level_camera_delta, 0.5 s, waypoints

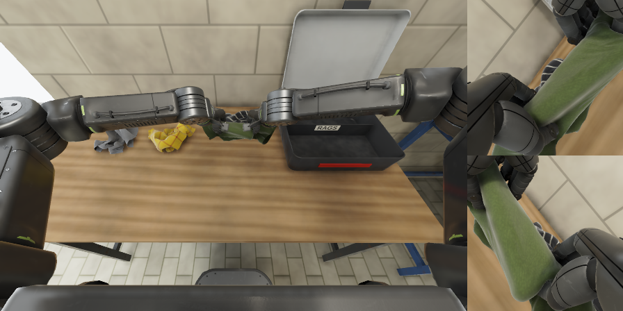R 65 407 415, -2 100 5, -28 -6 96, 1, tips 15 37 102, 16 54 104, 4 48 104, -10 49 102, -23 50 92. L -48 408 420, 1 100 5, -34 5 -94, 1, tips 15 -36 101, 17 -51 104, 4 -49 103, -11 -48 103, -23 -48 92. Base. Head 0 52. Camera 600, 0 79 61, 100 0 0

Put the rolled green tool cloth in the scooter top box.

R500500500500500500499t502520489i500484495m500497499r500500500l500500500 L501499500500500500499t501481490i500514495m500504499r500500500l500500500 B502492500
